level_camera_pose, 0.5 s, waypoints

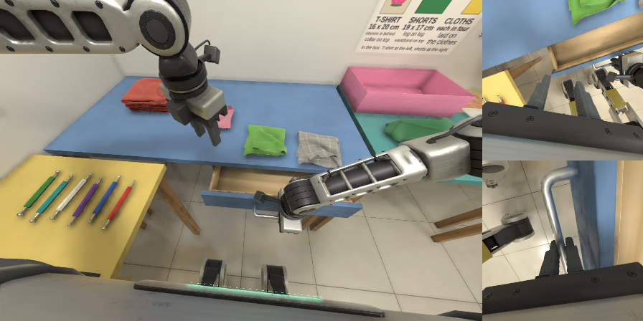R 131 523 173, 1 99 11, 8 -11 99, 12. L -76 253 271, 8 99 11, 80 0 -60, 40. Base. Head 5 52. Camera 1226, 0 79 62, 100 0 0
R533631293501599511508489599012 L481563318508599511580500440040 B500500500 E500500

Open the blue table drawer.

R531631277498599483509517598000
